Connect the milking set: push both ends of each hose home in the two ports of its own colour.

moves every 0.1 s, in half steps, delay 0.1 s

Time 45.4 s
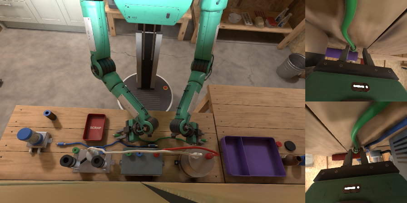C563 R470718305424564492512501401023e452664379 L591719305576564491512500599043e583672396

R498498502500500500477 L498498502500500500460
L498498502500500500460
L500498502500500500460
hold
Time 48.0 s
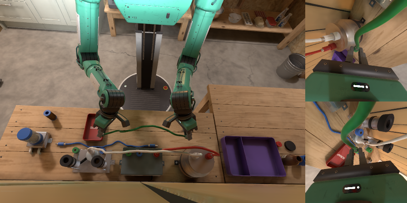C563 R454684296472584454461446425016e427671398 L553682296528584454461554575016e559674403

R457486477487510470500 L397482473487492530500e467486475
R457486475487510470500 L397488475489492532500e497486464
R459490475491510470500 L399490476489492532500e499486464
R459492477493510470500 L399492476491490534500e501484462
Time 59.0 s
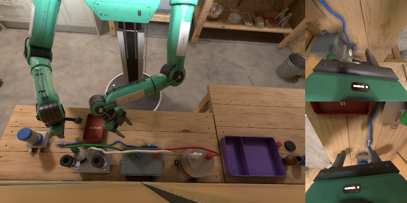C563 R400700306480598496518500402070e368659391 L481701308552582475544499590062e534655368

hold
hold
hold
hold
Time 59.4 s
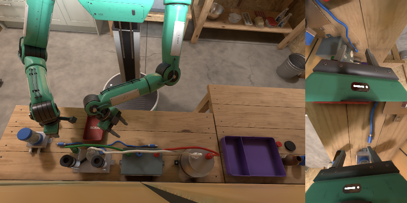C563 R399700307479598496518500402070e367659391 L481701308551582475544500590062e533655368

hold
hold
hold
hold
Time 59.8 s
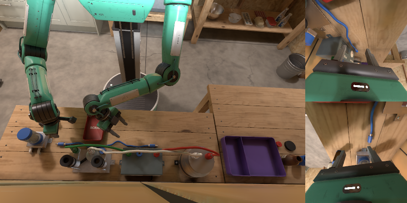C563 R398700307480598497518500402070e367659391 L479701308552582475544499590062e532655368

L506514478500500500487
L507532458500500500470
L505540456
L505540464
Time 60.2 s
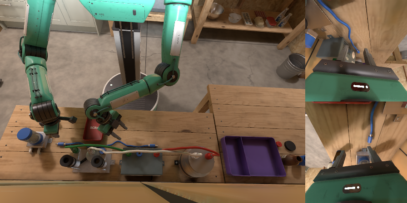C563 R398700307480598496518500402070e367659391 L480706302552582475544499590032e529654366

L504538476
L504536486
L502532492498500502500
L502530496
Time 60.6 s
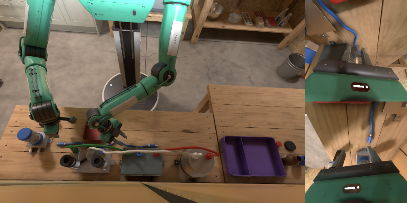C563 R398700307480598496518500402070e367659391 L481714297552582475544499590032e525653366

R500498502 L502526500
L502518502
L502508502
hold
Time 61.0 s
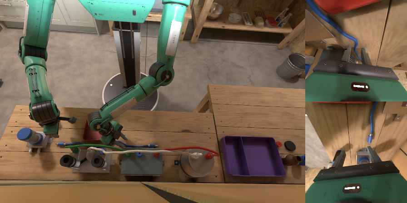C563 R398700307480598496518500402070e367659391 L481720297552582475544500590032e524654367

hold
L502498502500500500468
hold
hold
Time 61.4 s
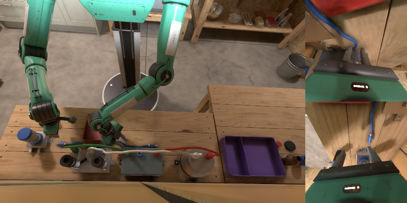C563 R398700307480598496518500402070e367659391 L481720297552582475544500590007e524654367

hold
hold
hold
L502494506500498500500
L502490514500494500500
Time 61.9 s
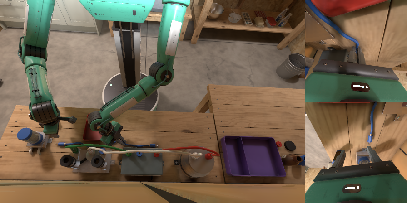C563 R398700307480598497518500402070e367659391 L481720297552582475543500590006e524654367

L502488522500490500500
L502488528500486500500
L501492532500484500500
L501500534500484500500
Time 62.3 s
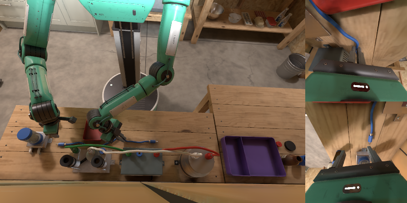C563 R398700307480598496518500402070e367659391 L481718302554582480535500594006e524655369

L502506528500488500500
L502508520500492500500
L502506512500494500524
hold
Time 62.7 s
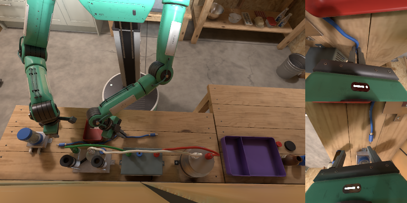C563 R398700307480598497518500402070e367659391 L481719306555582484528500596020e523657371

hold
hold
R502500500498500504500 L508486502
R502502494498500512500 L516464504
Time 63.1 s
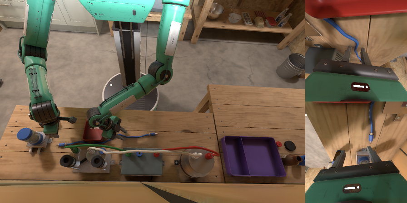C563 R398700307479598496518500402070e367659391 L481718307555582485527500596030e524657370

R502504490496498522500 L536450505498496498500
R500506486493498530500 L564446505498488492503
R500508484493498530500 L580454505498482486515e550490487
R500508484494498528500 L580468507498480484500e565450445
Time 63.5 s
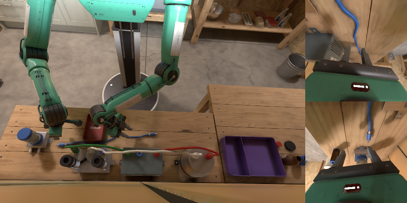C563 R398702303460591492519500402070e370658387 L493708307561579488520500598045e534656369

R500508486496498528500 L582480509498478482516e575410413
R500508486493498530500 L594486508498474480500e565404419
R500506484493498530500 L598496508500472480503e545426445
R502506486493496532500 L580508507500474482500e520462474
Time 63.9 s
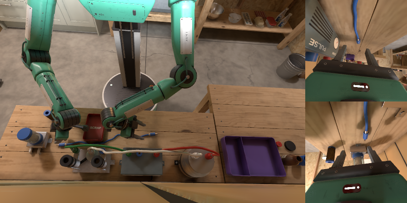C563 R398705300441580488520500402070e375658382 L512705309573569498503500600064e549639354

R502504486493496532500 L554516505500482488500e504490494
R500504488494498526500 L526510504500492494500
R500502490496498520500
hold
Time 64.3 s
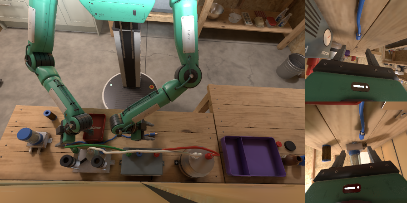C563 R398706297427566484522501402070e380657378 L519708309577564505494500600064e550638353

R500498500498500502500
hold
hold
hold
hold
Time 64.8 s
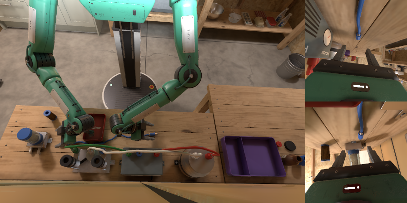C563 R398706296426565484522500402070e380657378 L519708309576564504494500600064e550638353

L500500502
R500500502
hold
L500498500
hold
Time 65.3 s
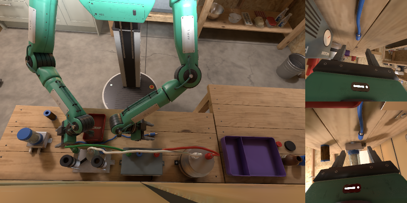C563 R398706296426565484522500402070e380657378 L519708309576564504494500600064e550638353

L500498502
R504510502500500498497 L502510504500502500465
R510530500502500494500 L504530504500506500500
R512540500502500492500 L504540504500506500500
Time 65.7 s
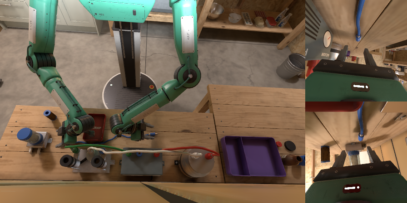C563 R399710296427567484522500402067e382658378 L519711309577564503496500600030e549639354

R508536500502498494500 L502536504
R504528502 L500528504500502500500
R500522502 L500520502
R500514502 L500512502
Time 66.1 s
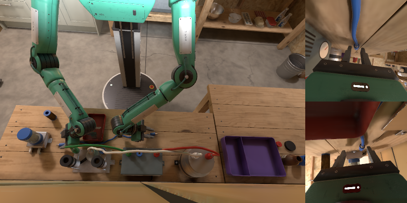C563 R400717296429569484522501403067e384659378 L519718310577564502498500600029e546642356

L500506502
hold
hold
R500498502498500500460 L500498502500500500471
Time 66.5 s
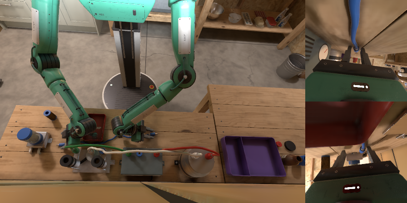C563 R400718296429569484522501403067e385659379 L519719310577564502498500600029e546642356

R500498502500500500460
R500498502500500500460
R500498500500500500463
R500498502
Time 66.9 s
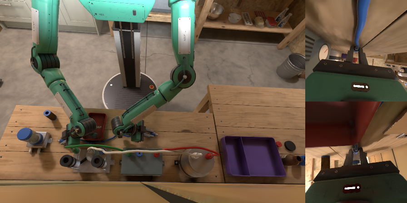C563 R400718296429569484522501403016e385659379 L519719310577564502498499600016e546642356

hold
hold
hold
R500476502496502498500 L502474502496500502500
R500454502492504494500 L502452502490498504500
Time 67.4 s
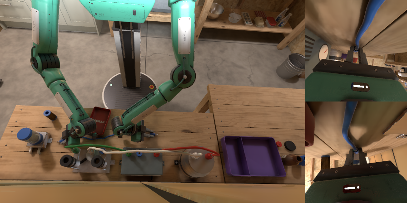C563 R400717296430569484522500403016e384659379 L519718310577564502498500600016e547641356

R502442502484508488500 L502442502480496510500
R502440502478512482500 L500440504472494514500
R500442502474514480500 L500442502470494515500
R502446502474512478500 L500446502470494517500
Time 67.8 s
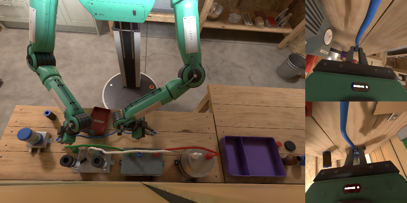C563 R400705296436574479515485402016e377659382 L519706310571570492495517598016e559638356

R504450500476512478500 L500450502472494518500e548484505
R508454500478512478500 L500452500472492520500e544484505
R516456500478512476500 L496456494474492522500
R526460502478514474500 L492460488474494524500
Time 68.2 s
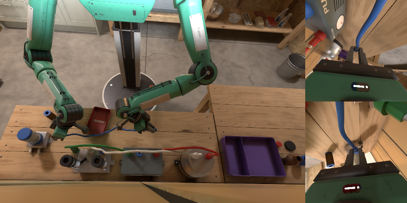C563 R401695296447580471502467406016e373660387 L519695309562576480486536592016e569635358

R534464503478514474500 L490462484474494526500
R540466501480512474500 L490464482476494526500
R544468499482512472500 L488468480478492526500
R548472495482512472500 L486472478480492528500
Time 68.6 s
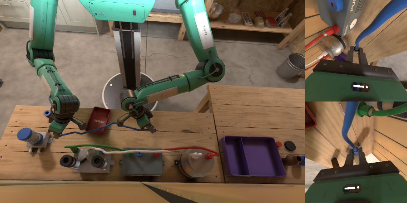C563 R409687296461584463484454413016e376663390 L517687305548581467473549583016e576634360

R554476491482512472500 L484474474481494530500
R556478489484512472500 L484476472481494530500
R560478487485512470500 L483480470481492530500
R560480485487512470500 L483482470483492530500
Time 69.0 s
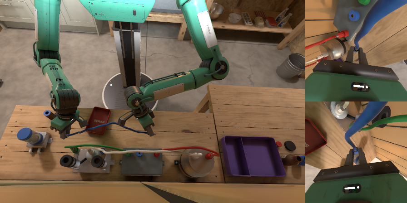C563 R420682293477586455465450421016e384666391 L513682299531585457457553573016e580635363

R562486483487512470500 L483484470485492532500
R562488481489514468500 L483486470487492532500
R562490483489514468500 L481488468487492532500
R560492483491512468500 L481492470489492532500e506506510
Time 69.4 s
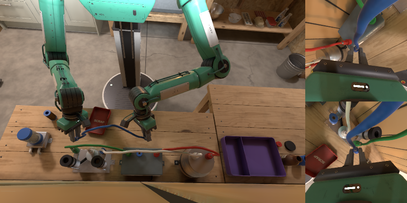C563 R434679289493586449446454430016e394669391 L509679291514585450440548564016e582636366

R558496483491512468500 L482496472491492532500
R554498481493512468500 L482496474493492532500
R550504483495512468500 L484500476493492532500
R548508485495514468500 L486502478495492532500
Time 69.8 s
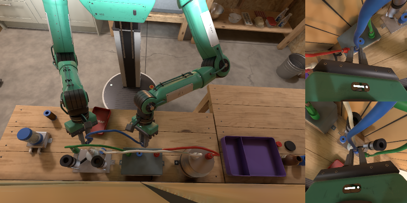C563 R447678284508582444429465438016e404671393 L506679285497584445426535558016e583639369

R542512489497514468500 L486504482497492532500
R536512491497512468500 L486504486499490532500
R528512492499512466500 L490504490501490532500
R520512496499512468500 L492504494501492532500
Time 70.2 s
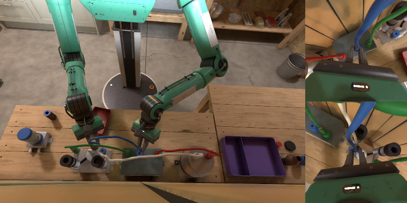C563 R455681282523577441417483447016e411672397 L503680280481580444416516551016e584643373

R512506498500512474500 L496504498502492526500
R506504502500508480500 L498502502502494518500
R502502502500504488500
L498498502500500502500
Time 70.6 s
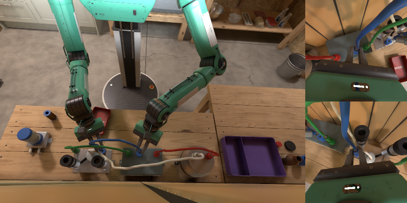C563 R458683281532572439412499453016e414674400 L503681280470577443412500547016e585645376

hold
hold
hold
hold
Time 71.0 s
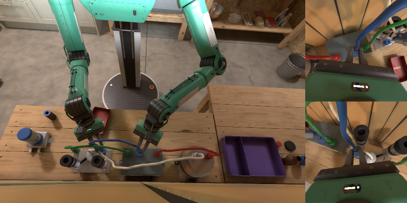C563 R458683281532572439411500454016e414674400 L503681280470577443412500547016e585645376

L496496502
hold
hold
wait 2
R500508502 L498502502
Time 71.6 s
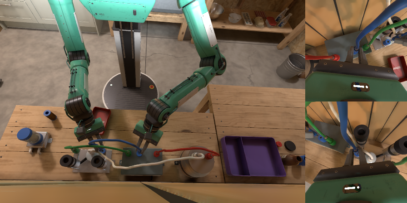C563 R458683281532572439411500454016e414674400 L502681280470577443412500547016e585645376

R502516504 L496506502
R500518504 L496510502
R498516502 L498510502
R498516502 L498510502
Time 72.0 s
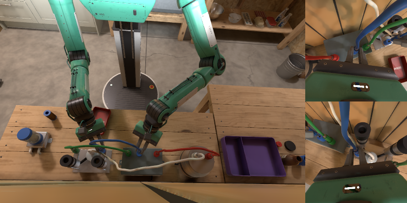C563 R458686281532572438411500453016e414674401 L502684280470577443412500547016e584646376

R498516502 L498512502
R498518504 L498516502
R498520504 L500518502
hold
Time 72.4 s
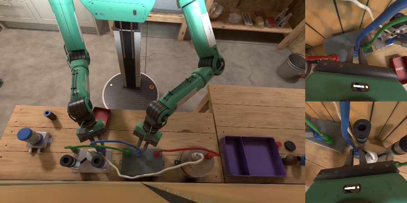C563 R458689281532571437411499454016e414674402 L502686279470576442412501547016e583646377

R500514502
L498512502504500500500
hold
hold
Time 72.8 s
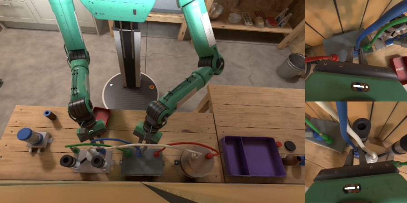C563 R458689281532571437411499454016e414674402 L502686279470576442412500547016e583647377

hold
hold
hold
hold
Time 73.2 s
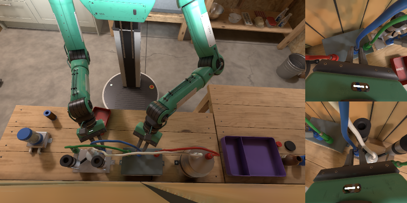C563 R458689281532571437411499454016e414674402 L502686279470576443412500547016e583647377

hold
hold
R500516502 L496508502
R500526502 L496518502
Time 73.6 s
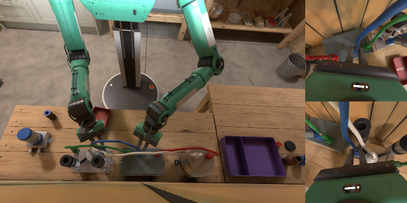C563 R458689281532571438411499454016e414674402 L502687279470576443412500547016e583647377

R500536502 L496532502e496504500
R500544504 L496542502
R500554502 L496552502
R500558502 L496556502
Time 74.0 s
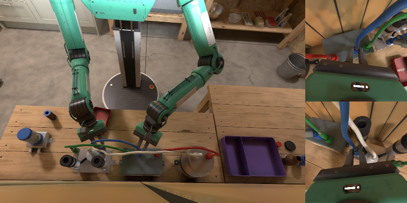C563 R458691281532569435411498454016e413675403 L502688279469574440412501547016e583647378

R502554502 L496556502
hold
R500546504 L496544504
R500528502 L496528504
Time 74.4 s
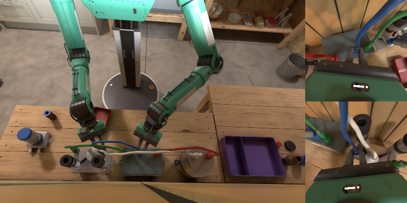C563 R458692281533568434411499454016e413675404 L502689279469573440412501547016e583648378

R500510502 L496508504
R500496502 L496496504
R500486502e510494490 L496486504
R500484504 L496484504
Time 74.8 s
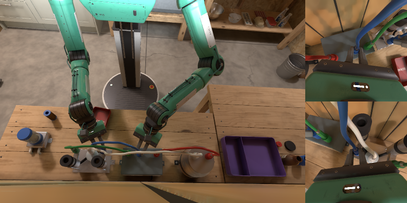C563 R458692281532572439411500453016e414675402 L502689279470577444412500547016e583647377

hold
R500490504 L496488504
R500494504 L496492504
hold
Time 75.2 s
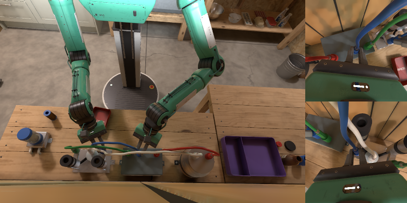C563 R458692281531573439411500454016e414675402 L502689279470577444412500547016e583647377

hold
hold
R498496504500500500500 L498496504500500500500
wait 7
R498498502500500500516 L498496502500500500516
hold
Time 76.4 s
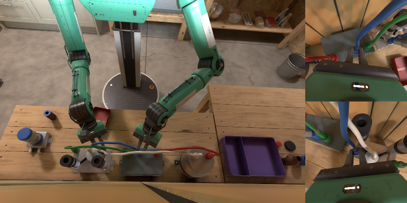C563 R458692281531573439411500454022e414674402 L502689279471577444412500547020e583647377

R498498504
hold
R496498506 L502500506
R490490522498500498500 L510490524498500502500
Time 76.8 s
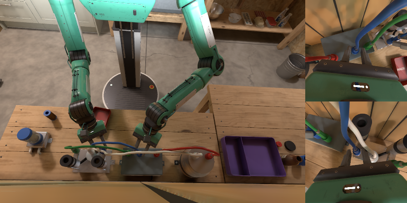C563 R458692281531573439411500454032e414674402 L502688279470577444412500547032e583647377

R481482544498500498503 L517480544498500502504
R473474564 L525474564
R469470573 L529472575
R469470577 L529470579
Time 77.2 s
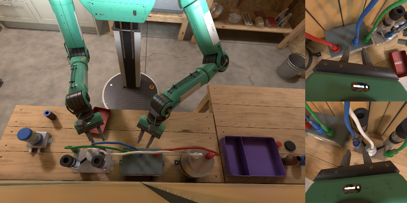C563 R452687293532572438411500454035e410677413 L507684292470577443412500547036e593646385

R473468578500500500504 L527468576500500500503
R475468578 L523468576
R477468574 L519470574
R481474562 L515474564
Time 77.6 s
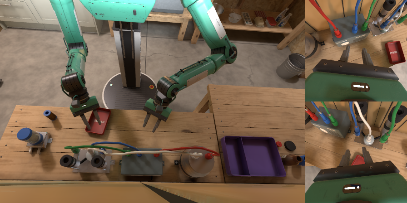C563 R447680310532572438411500454039e404679426 L513677308470577443412500547039e603642396

R487480546e495502530 L509480546
R494490522e502500514 L504490522
R498498506e502500502 L500496506
Re500500496
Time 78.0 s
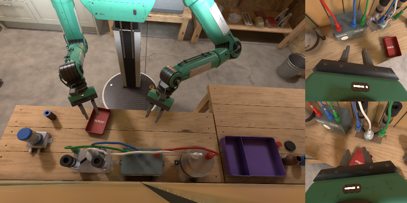C563 R446677316532572438411500454039e404679430 L514674314470577443412500547039e606641399

hold
hold
L500498504
R496498504
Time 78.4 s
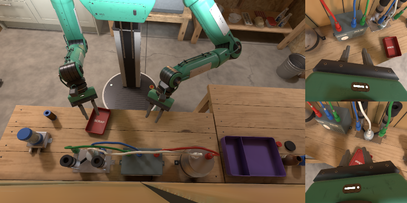C563 R446678316532572439411500454039e404680430 L514674314470577443412500547039e606641399

L500498502
hold
hold
hold
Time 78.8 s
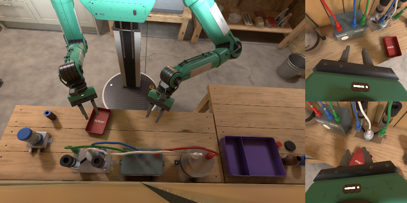C563 R445677316532572439411500454039e403680431 L515674314470577443412500547039e606640399

hold
hold
hold
hold
